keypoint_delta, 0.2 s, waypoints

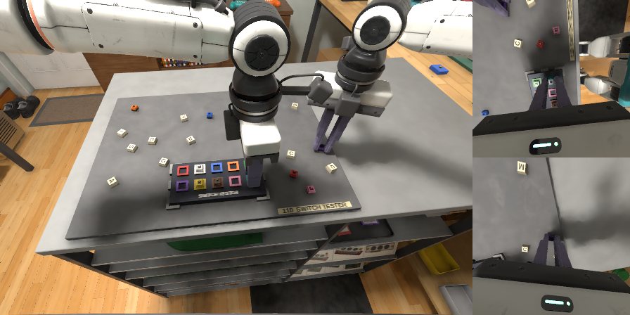R 204 379 336, 0 100 0, 96 0 -28, 15. L 33 362 238, 4 100 -2, 11 -3 -99, 19. Base. Head 0 52. Camera 411, 0 79 62, 100 0 0

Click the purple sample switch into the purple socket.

R500500500504500499496500501 L500500500501500490499500510 B500500500
